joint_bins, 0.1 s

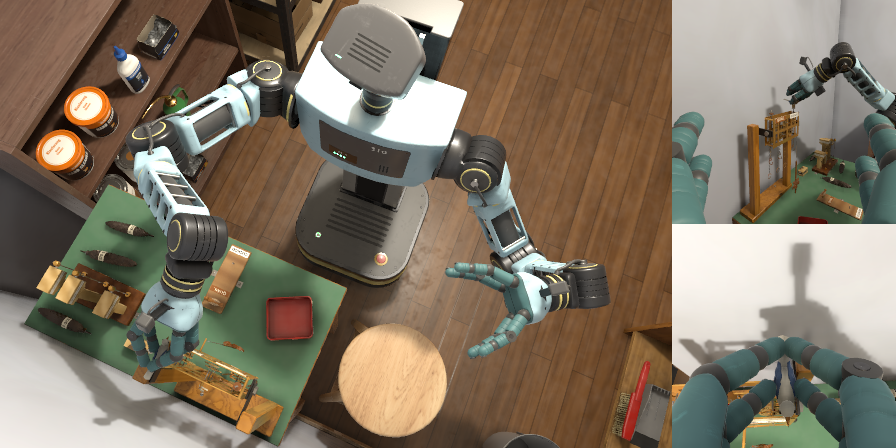R joints 107 28 -66 81 -126 93 -43, 638 -155 426, 81 -10 -58, -8 -100 5, 0, tips 19 -6 130, 19 7 131, -19 14 131, -19 -13 131. L joints 24 35 40 127 -68 76 -105, 389 277 436, 55 -82 18, -83 -55 0, 112, tips 19 66 131, 19 -66 131, -19 -66 131, -19 66 131. Torso joints 568. Base. Camera 555 115 1237, -26 -11 -96, -37 93 0

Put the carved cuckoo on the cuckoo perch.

128 128 128 127 128 128 128 2 128 123 128 128 133 129 128 131 128 128 126 128 128 128 128 128 128 128 128 255 128 128 128 128 128 128 128 128 128 128 128 128 128 128 128 128
